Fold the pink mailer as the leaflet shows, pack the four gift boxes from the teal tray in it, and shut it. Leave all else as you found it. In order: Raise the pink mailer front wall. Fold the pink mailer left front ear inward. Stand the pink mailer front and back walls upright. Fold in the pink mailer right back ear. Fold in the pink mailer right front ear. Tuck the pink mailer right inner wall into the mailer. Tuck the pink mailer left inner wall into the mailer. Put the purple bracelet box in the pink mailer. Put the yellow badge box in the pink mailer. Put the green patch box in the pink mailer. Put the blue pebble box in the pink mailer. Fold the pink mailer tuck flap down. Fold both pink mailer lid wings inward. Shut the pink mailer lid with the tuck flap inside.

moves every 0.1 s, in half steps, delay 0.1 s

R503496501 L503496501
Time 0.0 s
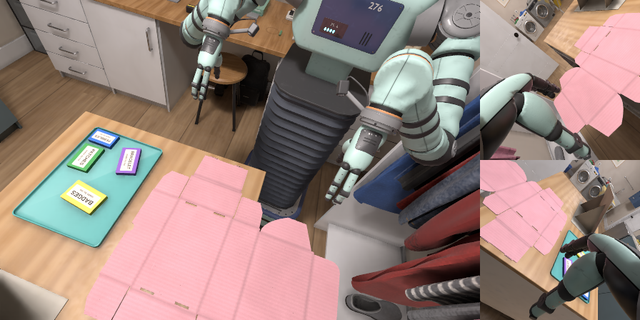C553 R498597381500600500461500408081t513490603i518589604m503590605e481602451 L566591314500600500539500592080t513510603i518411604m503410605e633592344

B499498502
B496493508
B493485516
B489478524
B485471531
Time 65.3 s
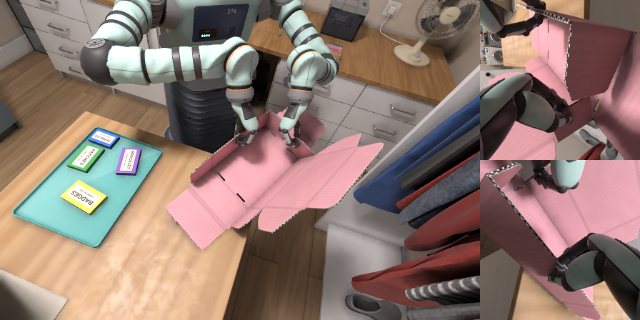C553 R521619358477597500564515424000t512534604i518542604m505545604e442581371 L561620361552583480564477573000t513468604i518459605m503458605e592608439

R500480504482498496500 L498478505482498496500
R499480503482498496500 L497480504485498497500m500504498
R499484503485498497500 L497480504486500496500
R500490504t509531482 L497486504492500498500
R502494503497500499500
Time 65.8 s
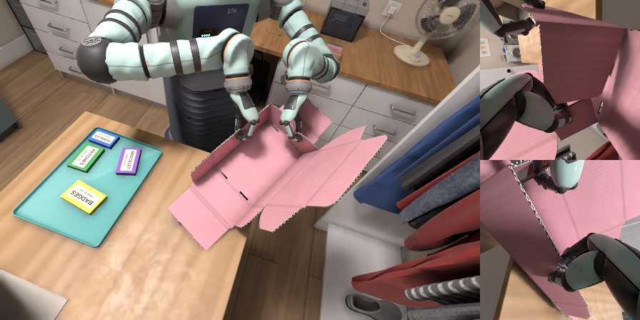C553 R521615358480597484565501424000t512534604i518542604m505545605e441581371 L561615361555577468563487577000t511468604i518459605m504457605e594610441

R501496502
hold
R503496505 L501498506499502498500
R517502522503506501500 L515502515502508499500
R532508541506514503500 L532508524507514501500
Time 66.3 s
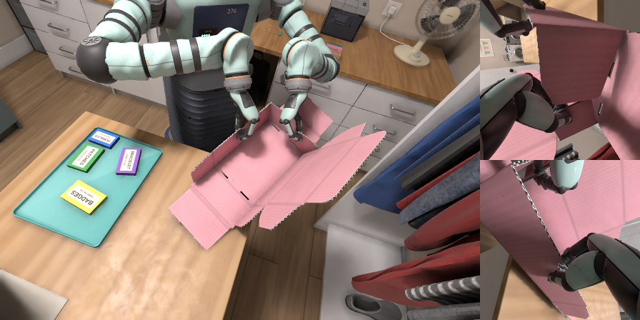C553 R521615359481597483565500424000t512534604i518542604m505545605e441580371 L561615361556576467563487577000t511468604i518459605m504457605e595610441

R545510555509518504500 L544512533510518501500
R550512561510518501500 L550516536511520503500t506469483
R553514566512520500500 L551516538513520502500
R556516567513522502500 L551518538513522499500
R556516567512522500500 L551518538513524499500e527510540
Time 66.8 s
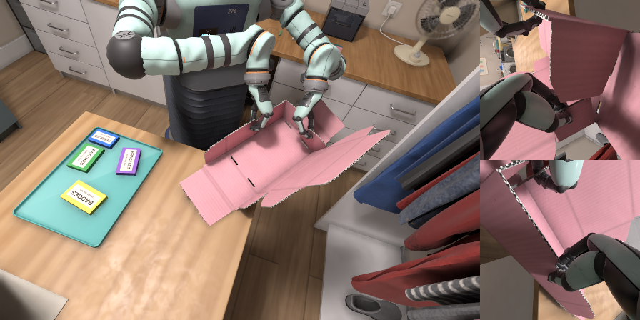C553 R533619373478597496551508415000t512534604i518542604m505545605e459575372 L573619370549580465575482564000t512468604i518459605m504458605e605612452

R556516567513522499500 L549518539513522499500
R552516565513522499500 L547518538515520498500
R549514560512520498500e564506528 L542516534514520497500
R543512552510518497500 L535514531510518497500
R534510541508514498500 L528512526508514498500
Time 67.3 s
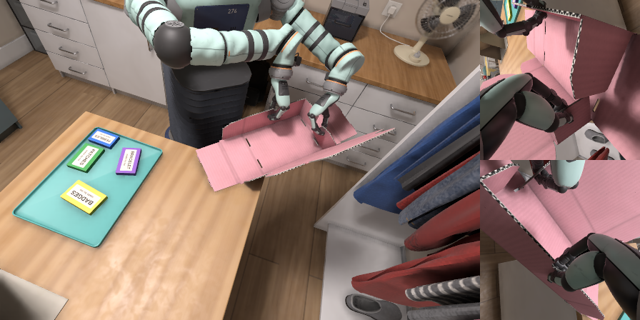C553 R548624392478597512532519407000t513533604i518542604m505544604e480572380 L586625380542584465586475544000t513468604i518458605m504459605e612613463

R518504524t509531481 L515504515506508499500t503468482i497526484m500501499
R505498509503502498500 L503498505
hold
hold
R496498500 Le492508493
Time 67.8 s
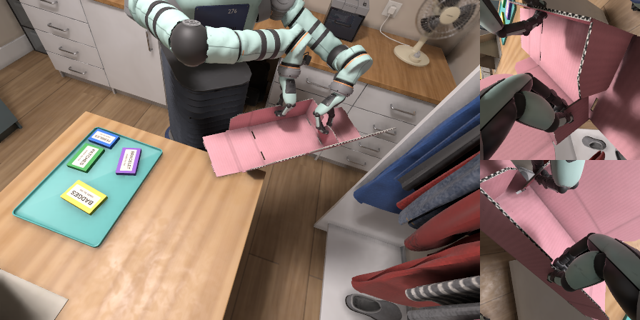C553 R553626398480596517526523406000t513533604i518542604m505544604e486572384 L591627383540585466589474537000t513468604i518458605m504459604e614612467

Le474534482
Le455558473
Le440564467
L496496500501500497500e431560463
Le427552460
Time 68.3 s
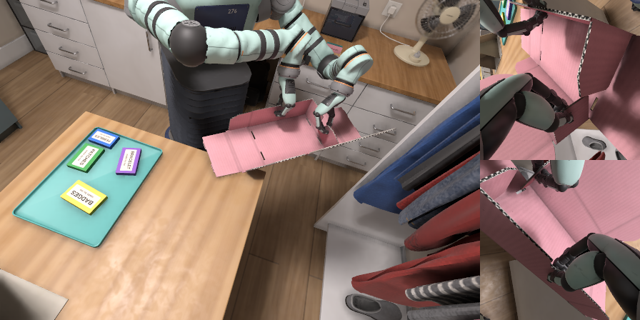C553 R553626397480596517527522406000t513533604i518542604m505544604e486572384 L591627383539585466589474537000t513468604i518458605m504458604e606623462

Le423544461
Le433532466
L497498502
hold
hold
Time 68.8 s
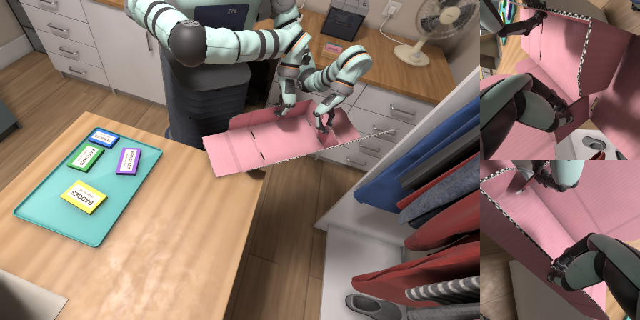C553 R553626397480596517527523406000t513533604i518542604m505544604e486572384 L591627383539585466589474537000t513468604i518458605m504458604e590633455

B500501499
B501504495
B502509488
B503515480
Lt502468482m500501500 B504521472
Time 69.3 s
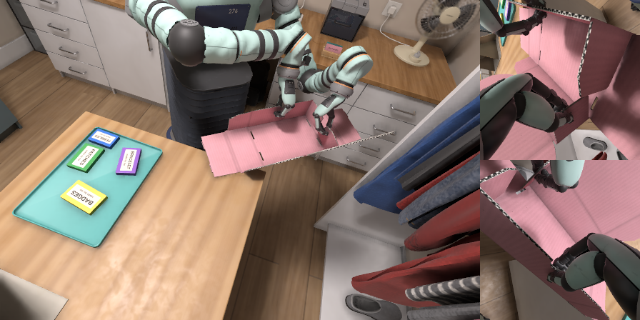C553 R553626396481596518524523406000t513533604i518542604m505544604e486572384 L590627381539585465590473535000t513468604i518458605m504458604e591633453

B506527465
B507533459
B508538452
Rt509532481m499494498 B510542446
B511546440
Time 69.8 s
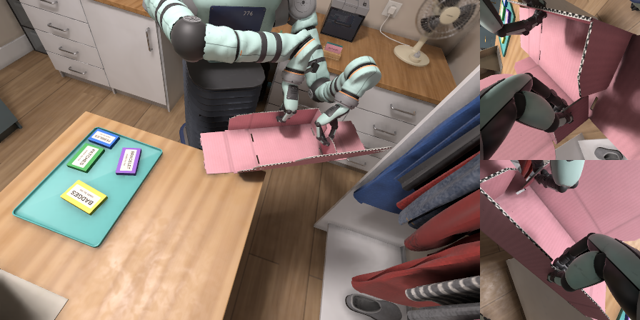C553 R555626391483596521509522403000t513533604i518542604m505544604e486572389 L589627370533585460594473520000t513468604i518458605m504458605e601633442

B512550435
Rm500495498 B513553431
B514556427
B515558424
B515560422
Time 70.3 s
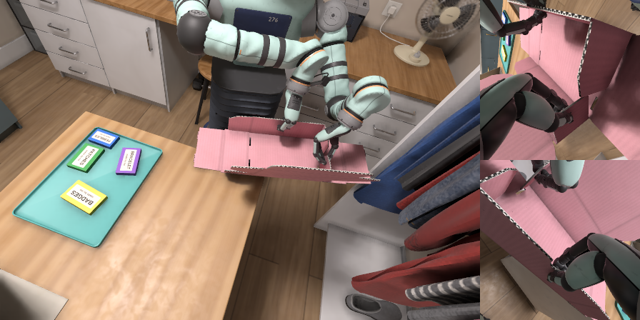C553 R555626380490596524483522404000t513533604i518542604m504545604e489572396 L583627351521585452596473495000t513468604i518458605m504458605e612633418

B516561421
B516562419
B516562419
B516562420
B516561421
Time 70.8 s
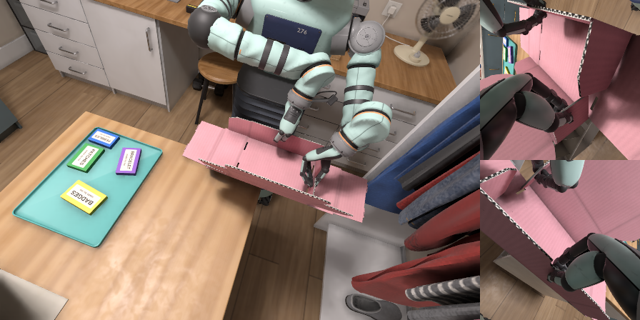C553 R552626368497596526454522414000t513533604i518542604m504545604e494572404 L570627332506585448590473466000t513468604i518458605m504458605e618633387

B515559423
B514557426
B514554429
B513551433
B511548438
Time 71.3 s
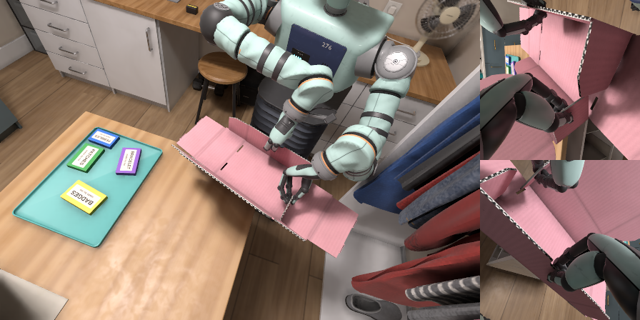C553 R546626359505596526432522431000t513533604i518542604m504545604e500572410 L552627319490585449576473441000t513468604i518458605m504458605e615633357

B510544443
B509540449
B508534456
B507529462
B505524469
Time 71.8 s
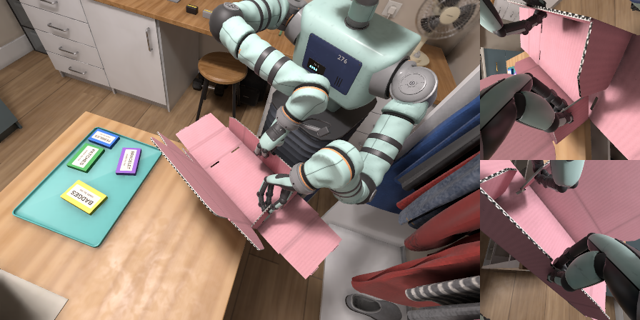C553 R541626353510596525419522446000t513533604i518542604m504545604e506572413 L539627313480585452563473427000t513468604i518458605m504458605e607633337

B503518476
B502512484
B502507492
hold
hold
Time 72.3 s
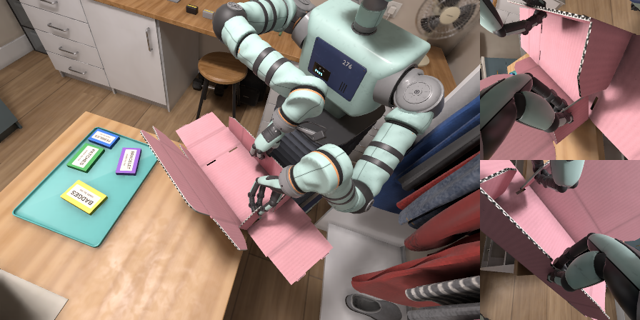C553 R539626352512596524416522451000t513533604i518542604m504545604e509572413 L534627312477585453558473423000t513468604i518458605m504458605e603633330

hold
hold
hold
hold
Lt502468483i497527483m500500501
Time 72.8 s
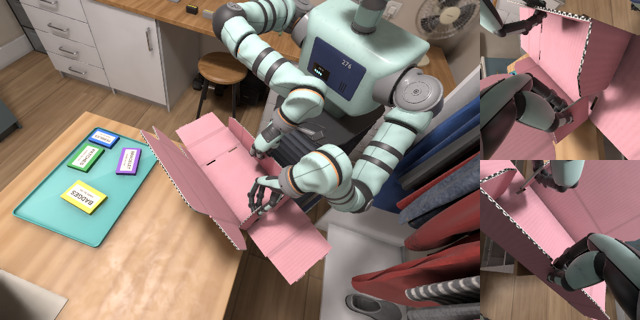C553 R539626352512596524416523451000t513533604i518542604m504545604e509572413 L534627312477585453558473423000t513468604i518458605m504458605e603633330

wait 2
R488504500 L491500500500502500500t502469483m500501499
R473510497 L479506500e487496505
R465514499 L471512502e489496504
R465516503t508531481m500496498 L468514504500500500500e483498510
R468516504498498501500 L471516505e478502517
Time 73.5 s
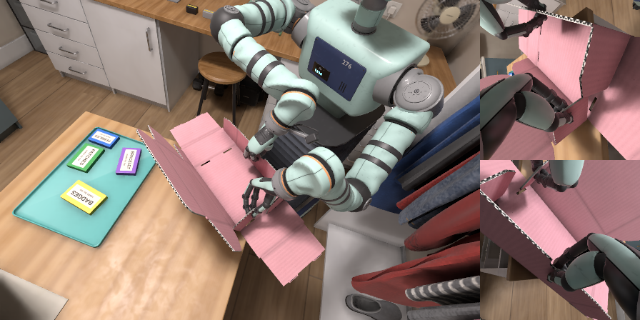C553 R534628351512596524416523451000t513533604i518542604m504545604e507575414 L530629311477586454558474423000t513468604i517458605m504458605e601632330

R470514503 L472518504
R472508504499500498500 L473516501
R474504503 L475510500
R476502502t508530483 L475508500
R477500504 L475508500
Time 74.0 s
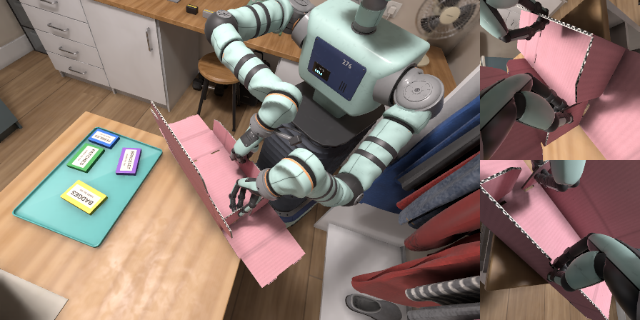C553 R526632351512597523416522450000t514534604i518543605m503545604e503579418 L522632312476586454558474422000t513468604i517458605m503458605e596632333

hold
L495506498t501470484
R499500503
hold
Rt506528484i498481489m500497499 L497506499499500498500t501471485i497525484m500499500
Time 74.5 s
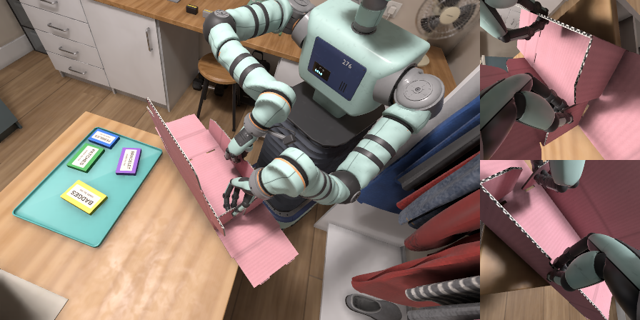C553 R523632351512597523416522450000t514534604i518543605m503545604e502580419 L519632312476585454558474422000t513468604i517458605m503458605e594631334

R498502501503500496500t506526487i498483491 L500508500497500502500t500474487i497523487m500498501
R499502498504500495500t505524488i498484492m500498500 L504508500496502505500t500476489i498521488
R501502497503500494500t505522489i498486493 L507510501494504506500t499477490i498519490m501507496
R503504496503500494500t505522490i498487494m500499500 L508510502493506508500t499478490i498518490
R503504496503500494500t505521490 L507508501493506508500t499479491i498518491m500505497
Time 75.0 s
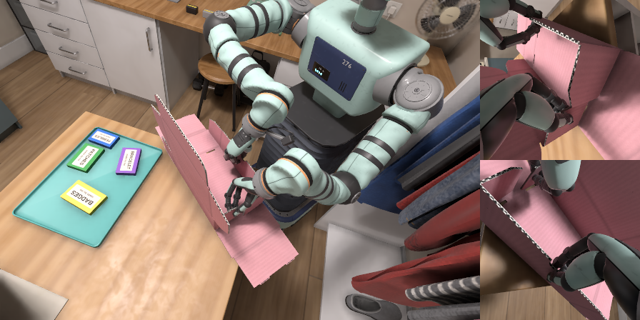C553 R523632351514596525417525451000t514533604i519543605m503545605e502580419 L520633313471582451557475422000t512469604i517459605m504459604e596634335

R503506496503500494500 L509506500494504506500m499502498
Rt506520491i500486493 Lt500479491i498517491
L502502499500500500500
Li498516492
R504504500i500488494 Lt500479492m500501500
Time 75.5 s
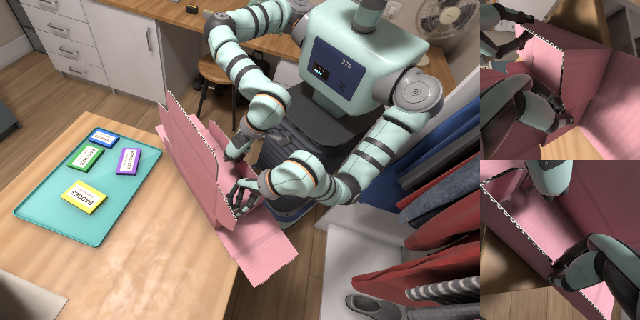C553 R522633350517595526418528451000t512532604i517542604m503545605e503581418 L521634313466579450557475422000t512470604i518459605m503459603e599637337

Rt507520491 L500502500500500500500t500481493i498514494m500500501
L500512500503500505500t499484495i499511495m500499501
Ri499489495 L502524499509500511500t499487496i499509496m500499501
R503504498 L500528500510498513500t499487496i500507497m500501499
L499532498510498513500t502488496i501505498m500501499
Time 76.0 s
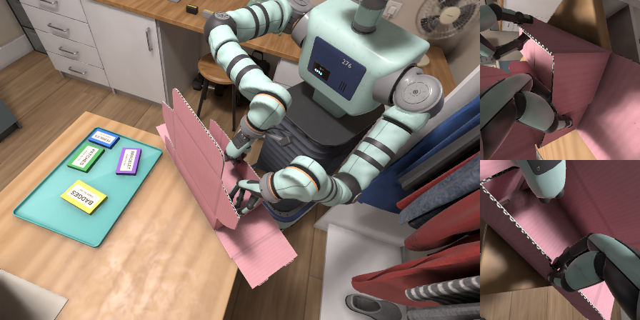C553 R523632351517595526417528451000t513532604i518543604m503545605e503581418 L521637313461579453558481421000t508472605i516461605m503458605e601639338

L499532498509500516500i500504498m500500499
L499530498508498514500t505489497i500503499
L500518500505498509500
Lt506490498m500499501
hold
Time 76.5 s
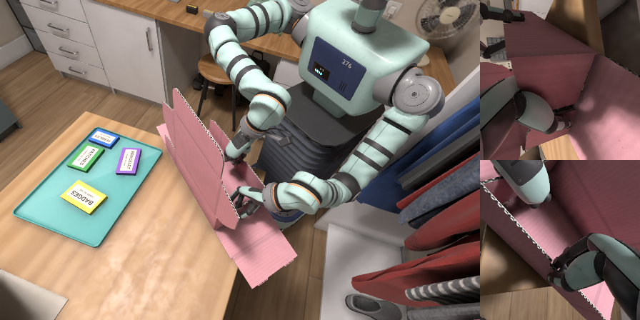C553 R522632350517595526417528451000t513533604i518543604m503545605e503581418 L521642313454578457561493421000t508472605i517461605m503458603e605645343

hold
L500508500i500502499
Re503526498
Re505558497 Lt506489497
Re510576497
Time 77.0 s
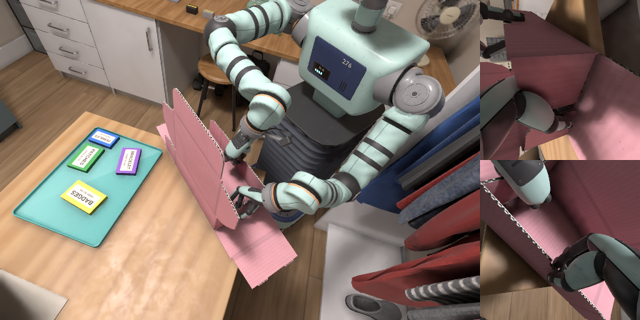C553 R522632350517595526417529451000t514533604i518543604m503545605e503583418 L521642313454578457561493421000t509473605i517462604m503458604e605644343

Re518580495
Re524580494
Re530574492
Re526552493
hold
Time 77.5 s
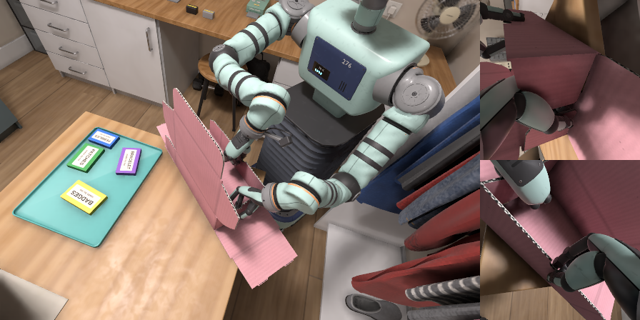C553 R522632350518595526418529451000t514533604i518543604m503545605e507602417 L521642313454578457561493421000t509473605i517462604m503458604e605644343

hold
Rt505519492i498490495 Lt506489497
Rt502509497i499495498m500499500 Lt507483495i500502499m500502499
Rt500499500i501500500m500501500 Lt507481494i499504499
Ri501501500
Rt501499500i501502500m500502500 Lt507482494
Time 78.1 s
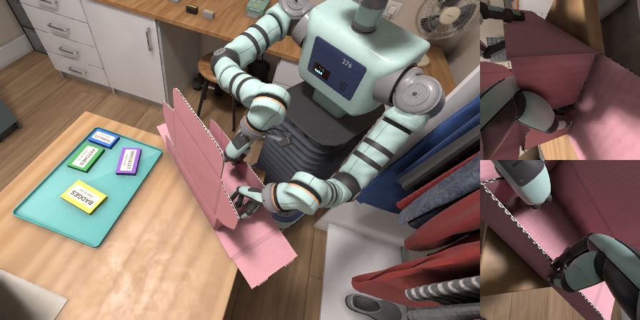C553 R523633350517595527418529451001t513531604i518544605m503545605e508604417 L521642313454578457561493421000t510471605i517461604m503459604e605644343

Rt501499500i500502500m500503500
Rt501497500i500503500m500504500
Rt500491500i500512500m500510500
Rt499489500i500515500m500512500
hold
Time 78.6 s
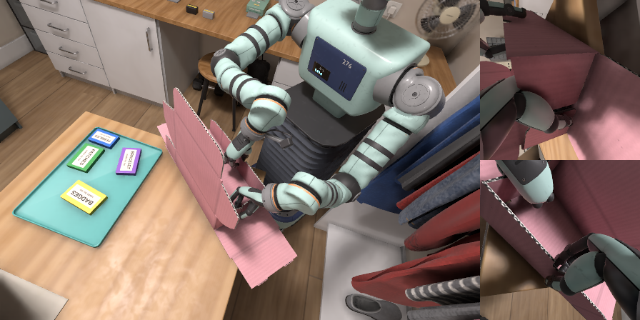C553 R523633350517595527418529451015t513525604i519552605m503553605e508605417 L521642313454578457561493421000t510471605i517460605m503459604e605644343

Lt508483494
Ri499502500
Rt500500501i499499500m501500500
R496472509t500501500e485468502
R492430518i500501501e464414509
R482416529495496503500t500502500m500501501e455406525
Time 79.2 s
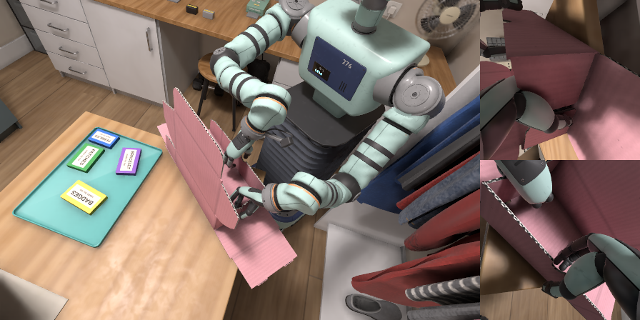C553 R523631351517595527418529451028t513519605i518560605m504560605e507602418 L521642313454578457561493421000t510471605i517460605m503459604e605644343

R471432539488486507500t500506499i500499500m500499500e453444547
R463450544483480510500t500502500i500497500m500498500 Lt509483494
R458464544478476510500t500502500m500499500
R455476543476474511500t500505499i500496499m500498499
R451486543477476513500t500499500i500499500m500499500
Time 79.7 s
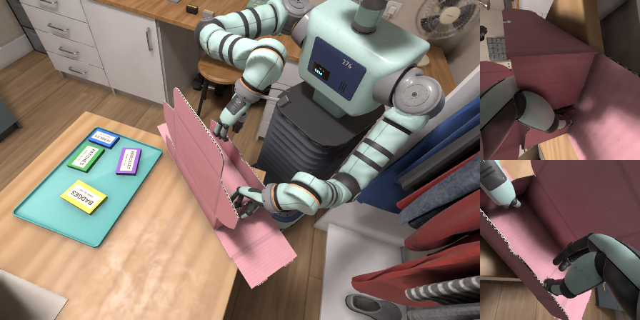C553 R514615360507599515424515437024t513523604i518559605m504559605e494591431 L521642313454578457561493421000t511471605i517460605m503459604e605644343

R448494543478476514500t500502500i500498500m500499500e489580570
R447500541477476513500t500499501m500499501e499588572
R446508539477476513500t500499500i500500501m499500500e505584575
R445512537478476514500t500504499i500497499m500498499e511580577
R443516534478476514500t500502500i500497500m500497500e519572579
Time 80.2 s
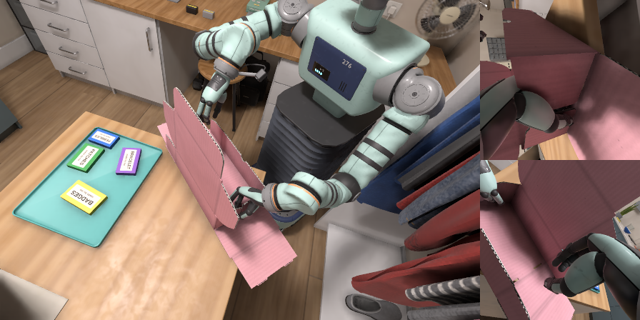C553 R500614370495600492441491420020t513524604i518557605m504558605e491611451 L521642313454578457561493421000t511471605i517460605m503459604e605644343

R443520529476476514500t500501500m500499500e523564579
R445524524476476514500t500504499i500497499m500499500
R444530520476476514500t500502500i500497500m500496500
R443532513476476514500i500497500
R443536509476476514500t500501501i500497501m500496501
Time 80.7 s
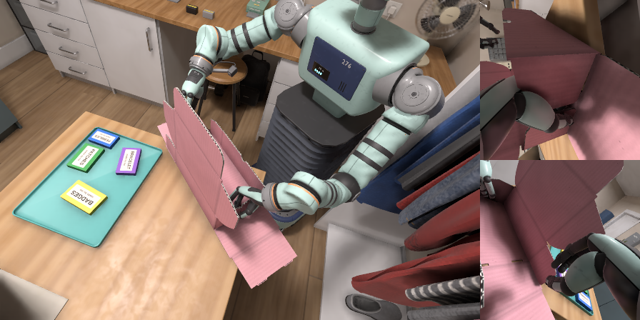C553 R484620377487594468464466413012t513528604i518552605m504555605e497628472 L521642314454578457561493421000t512471605i517460605m503459604e605644343

R446538502476476514500t500499500i500499500m499500500
R449540494476476514500t500505499i500497499m500498499
R451544477481482511500t500502500i500498500m500496500
R453548457488490507500t500502500i500498500m500499500
R476538445494496506500t501506498i500495498m500498499
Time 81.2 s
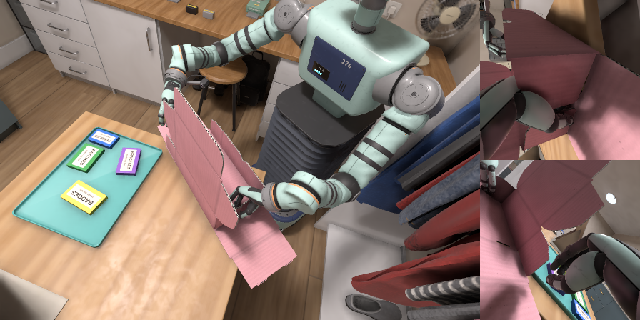C553 R469631375486583446488445418006t513531604i518548605m503550605e503635479 L521642314454578457561493421000t512471605i517460605m503459604e605644343

R510522444t500500501i500499500m500498500
R537508468501494502500t500502500i500499500m500498500e511514471
R548502500501484502500t500505498i500497499m500497499
R549502514501476502500t500499500i500501500m500500501
R547506510502470503500i500503501m500501501
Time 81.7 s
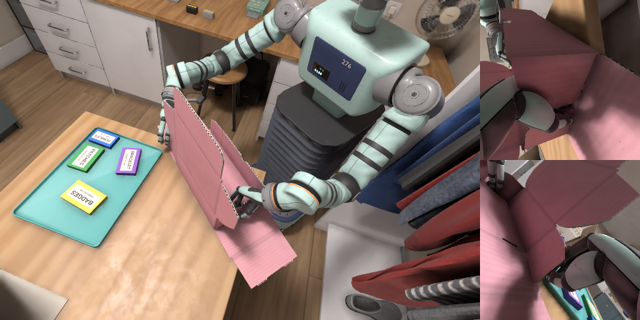C553 R472637366488581443495442418000t513534604i518545604m503547605e505637472 L521642314454578457561493421000t512470605i517460605m503459604e605644343

R543510499503468505500
R542512488503466505500i500502501
R541508479504464507500
R541506470505464509500 Li500505498
R535502464505466513500
